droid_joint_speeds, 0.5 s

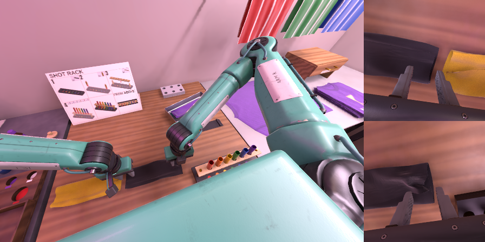R joints 99 27 -122 137 -107 62 117, 330 -83 870, -1 6 -100, -8 -99 -6, 40. L joints 103 37 -128 138 -107 59 98, 351 144 867, 0 -6 -100, 8 100 -5, 39. Torso joints 631. Base. Camera 127 -26 1417, 60 -22 -77, -35 -94 0

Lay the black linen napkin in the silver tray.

[0.00, 0.01, -0.01, 0.00, -0.01, 0.00, -0.01, 0.64, -0.01, -0.01, 0.00, -0.01, 0.00, 0.00, 0.01, 0.65, 0.000, 0.000, 0.000, 0.000]
